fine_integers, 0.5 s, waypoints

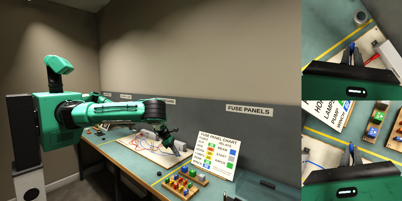R 611 -457 86, 27 -46 -84, -86 -51 0, 12. L 693 186 94, 39 38 -84, 70 -71 0, 12. Base. Camera -134 -1051 563, 66 74 -13, 74 -67 -3
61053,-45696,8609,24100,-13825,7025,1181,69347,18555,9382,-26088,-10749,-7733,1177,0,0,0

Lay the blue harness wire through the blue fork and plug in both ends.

64539,-44025,5905,26028,-11004,7592,0,70302,15819,6162,-27352,-8394,-8159,0,7,15,-1
